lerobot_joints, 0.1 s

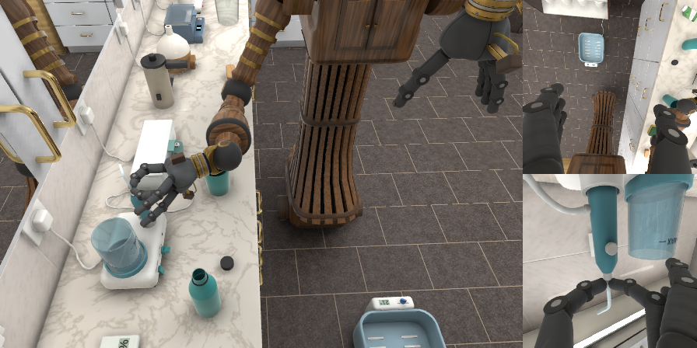R joints 16 27 88 -55 -66 -17, 621 -631 1055, 41 -91 -1, 91 41 0, 1, tips 0 -13 136, 23 85 142, 0 6 137, -23 84 142. L joints 110 -22 8 8 -116 115, 664 -27 1326, 0 0 -100, 0 -100 0, 126, tips 0 76 145, 23 -74 147, 0 -74 147, -23 -74 147. Torso joints 780. Camera 1141 -356 1699, -65 2 -76, 4 100 0
{"right_j1.pos": 16.4, "right_j2.pos": 27.2, "right_j3.pos": 88.4, "right_j4.pos": -55.5, "right_j5.pos": -66.3, "right_j6.pos": -16.7, "right_grip.pos": 1, "right_thumb_x.pos": 0.0, "right_thumb_y.pos": -13.4, "right_thumb_z.pos": 136.4, "right_index_x.pos": 23.0, "right_index_y.pos": 84.6, "right_index_z.pos": 141.9, "right_middle_x.pos": 0.0, "right_middle_y.pos": 5.7, "right_middle_z.pos": 137.4, "right_ring_x.pos": -23.0, "right_ring_y.pos": 84.0, "right_ring_z.pos": 142.0, "left_j1.pos": 110.2, "left_j2.pos": -22.1, "left_j3.pos": 7.5, "left_j4.pos": 8.3, "left_j5.pos": -115.9, "left_j6.pos": 114.6, "left_grip.pos": 100, "left_thumb_x.pos": 0.0, "left_thumb_y.pos": 75.7, "left_thumb_z.pos": 144.9, "left_index_x.pos": 23.0, "left_index_y.pos": -74.1, "left_index_z.pos": 146.5, "left_middle_x.pos": 0.0, "left_middle_y.pos": -74.1, "left_middle_z.pos": 146.5, "left_ring_x.pos": -23.0, "left_ring_y.pos": -74.1, "left_ring_z.pos": 146.5, "t1.pos": 780.0}

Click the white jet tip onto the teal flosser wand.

{"right_j1.pos": 16.4, "right_j2.pos": 27.0, "right_j3.pos": 88.2, "right_j4.pos": -55.8, "right_j5.pos": -66.1, "right_j6.pos": -16.6, "right_grip.pos": 96, "right_thumb_x.pos": 0.0, "right_thumb_y.pos": -73.7, "right_thumb_z.pos": 145.5, "right_index_x.pos": 23.0, "right_index_y.pos": 99.8, "right_index_z.pos": 131.9, "right_middle_x.pos": 0.0, "right_middle_y.pos": 70.6, "right_middle_z.pos": 147.6, "right_ring_x.pos": -23.0, "right_ring_y.pos": 99.0, "right_ring_z.pos": 132.0, "left_j1.pos": 111.1, "left_j2.pos": -22.0, "left_j3.pos": 5.6, "left_j4.pos": 8.6, "left_j5.pos": -114.9, "left_j6.pos": 114.4, "left_grip.pos": 100, "left_thumb_x.pos": 0.0, "left_thumb_y.pos": 75.7, "left_thumb_z.pos": 144.9, "left_index_x.pos": 23.0, "left_index_y.pos": -74.1, "left_index_z.pos": 146.5, "left_middle_x.pos": 0.0, "left_middle_y.pos": -74.1, "left_middle_z.pos": 146.5, "left_ring_x.pos": -23.0, "left_ring_y.pos": -74.1, "left_ring_z.pos": 146.5, "t1.pos": 780.8}
